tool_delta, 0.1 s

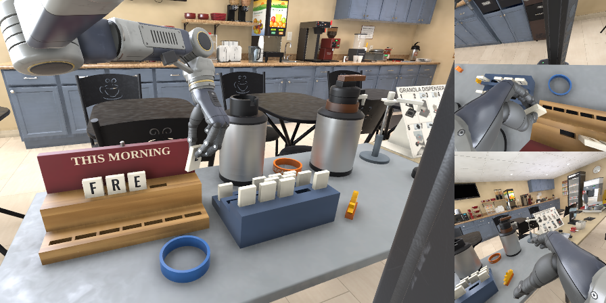R 475 125 370, -53 58 62, 58 -28 77, 96, tips 15 -12 123, 21 106 124, 4 106 125, -13 107 122, -28 104 102. L -63 232 561, -35 94 -7, -80 -26 54, 8, tips 15 -33 124, 23 -55 126, 6 -57 125, -10 -43 55, -22 -42 51. Base. Camera 1173, 1 39 92, 100 -2 0

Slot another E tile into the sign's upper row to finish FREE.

R500500500500500500500 L515526518492494530492t501490498i499506498m500505498r500501500l501501500 B500500500
